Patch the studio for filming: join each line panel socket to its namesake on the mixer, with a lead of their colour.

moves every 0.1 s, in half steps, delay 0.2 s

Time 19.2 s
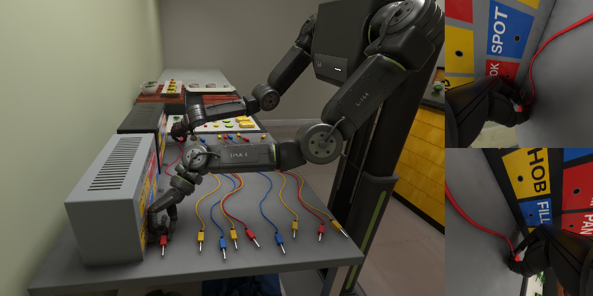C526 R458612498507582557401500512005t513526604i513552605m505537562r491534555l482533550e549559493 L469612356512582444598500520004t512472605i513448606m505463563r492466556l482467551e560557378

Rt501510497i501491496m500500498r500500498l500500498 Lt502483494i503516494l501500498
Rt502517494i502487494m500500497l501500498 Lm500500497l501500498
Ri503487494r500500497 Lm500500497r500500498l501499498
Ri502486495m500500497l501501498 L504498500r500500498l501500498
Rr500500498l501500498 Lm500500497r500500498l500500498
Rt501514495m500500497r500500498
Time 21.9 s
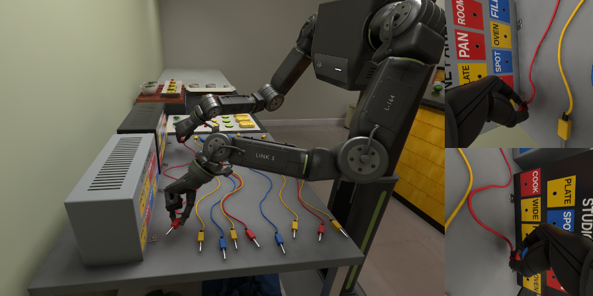C526 R463602476474581553418511444002t513528604i513550605m505537553r492535548l482534543e556563506 L477602361491579439589480460002t513471604i514449605m506463553r492465547l482465542e574559360

R515498435498452498500 L507498513499544494500
R517498436498450500500 L507498513500546498500
R517498436498450500500 L507498511502546500500
R517498438496450502500 L507498513502546502500
R515500437496452502500 L507498513502546502500
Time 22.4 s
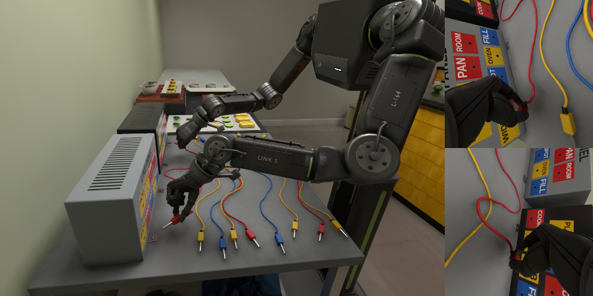C526 R466602462459581542443513419002t513528604i513550605m505537553r492535548l482534543e555561508 L478602364476579443570474434002t513471604i514449605m506463553r492465547l482465542e574556353

R515500437496452502500 L507498513502546502500
R515500437496452502500 L507498511504546502500
R513500439496450500500 L503498510504546502500
R508500445498450500500 L499502508502546502500
R497504455498452500500 L491504505500546500500
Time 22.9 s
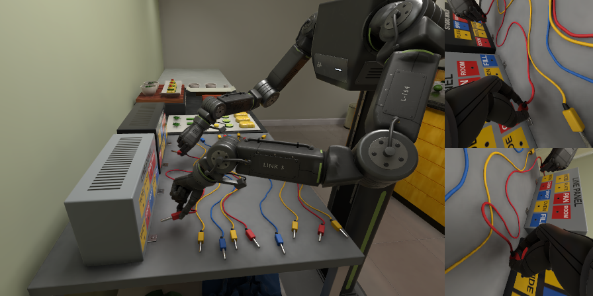C526 R468602448446581524474511404002t513528604i513550605m505537553r492535548l482534543e552559510 L478602366458579455545476414002t513471604i514449605m506463553r492465547l482465542e576551346

R485506470498454500500 L484506502500544500500
R480508484498460498500t503514496i503485494m500501499r500501499l500501500 L480508500498536498500
R479506494500470498500 L480506500498528498500
R486504500500480500500 L486504500500518498500
R494500501
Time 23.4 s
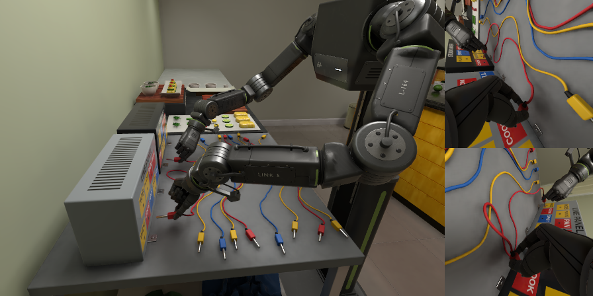C526 R466604440442581505506511401003t513528604i514549605m505538553r492535547l482535543e544553509 L475604367447579470518476405002t513471604i514449605m506463553r492465547l482465542e572547344

L500498500
hold
hold
hold
R500498500
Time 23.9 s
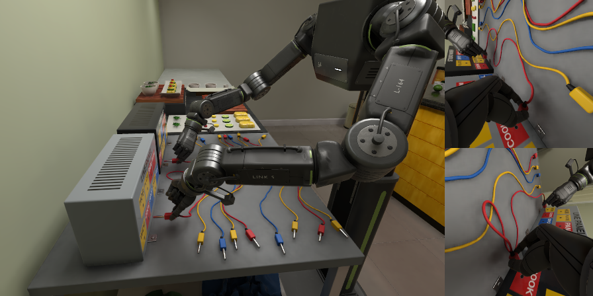C526 R465604440442581502512511401003t514528604i514549605m505538552r492536547l482535543e541551509 L473604367445580474512476404002t513471604i514449605m506463553r492465547l482465542e569546345

R496496502 L502496500498498504500
R494496501 L502494496497494508500
R490496501 L500494496
R488496501 L496496498
R488496501 L492498499500498502500
R488498501 L488498499
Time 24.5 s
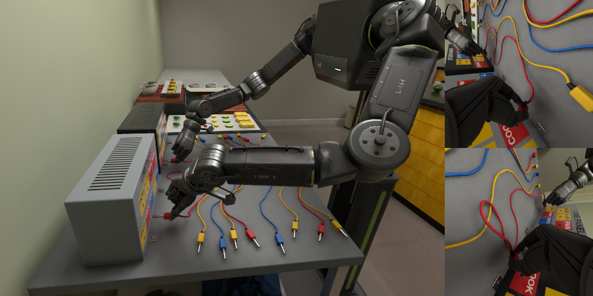C526 R463604440442581502512511401003t514528604i514549605m505538552r492536547l482535543e540551508 L473603367444578472514475404002t513471604i514449605m506463553r492465547l482465542e570546344

R488498501 L488498499
R488498499 L490496501
R492498499 L494496501
hold
hold
